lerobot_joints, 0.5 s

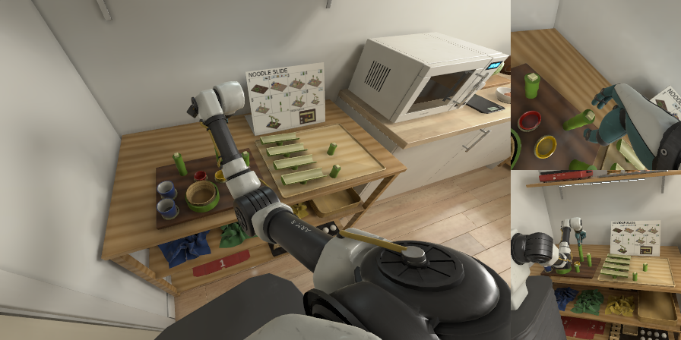R joints 48 -3 78 -2 -87 0, 655 -202 987, 1 1 -100, 100 2 1, 51, tips 15 14 125, 24 80 126, 6 79 125, -10 40 65, -22 38 59. Torso joints 352. Base. Head -29 47. Camera 79 -40 1450, 57 -33 -75, -48 -88 2
{"j1.pos": 48.2, "j2.pos": -3.2, "j3.pos": 78.1, "j4.pos": -2.1, "j5.pos": -86.7, "j6.pos": 0.2, "grip.pos": 53, "thumb_x.pos": 15.0, "thumb_y.pos": 13.8, "thumb_z.pos": 124.7, "index_x.pos": 23.9, "index_y.pos": 79.5, "index_z.pos": 125.8, "middle_x.pos": 6.4, "middle_y.pos": 79.1, "middle_z.pos": 125.1, "ring_x.pos": -9.7, "ring_y.pos": 40.3, "ring_z.pos": 65.4, "little_x.pos": -21.6, "little_y.pos": 38.5, "little_z.pos": 59.1, "t1.pos": 352.0, "forward.pos": 0.0, "left.pos": 0.0, "turn_left.pos": 0.0, "pan.pos": -28.6, "tilt.pos": 46.9}

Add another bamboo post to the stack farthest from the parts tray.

{"j1.pos": 42.7, "j2.pos": 9.3, "j3.pos": 85.7, "j4.pos": 5.0, "j5.pos": -89.3, "j6.pos": 5.7, "grip.pos": 53, "thumb_x.pos": 15.0, "thumb_y.pos": 13.8, "thumb_z.pos": 124.8, "index_x.pos": 24.0, "index_y.pos": 79.5, "index_z.pos": 125.8, "middle_x.pos": 6.3, "middle_y.pos": 80.0, "middle_z.pos": 125.0, "ring_x.pos": -9.7, "ring_y.pos": 40.2, "ring_z.pos": 65.5, "little_x.pos": -21.2, "little_y.pos": 38.4, "little_z.pos": 59.1, "t1.pos": 351.9, "forward.pos": 0.0, "left.pos": -0.1, "turn_left.pos": 0.0, "pan.pos": -28.6, "tilt.pos": 46.9}
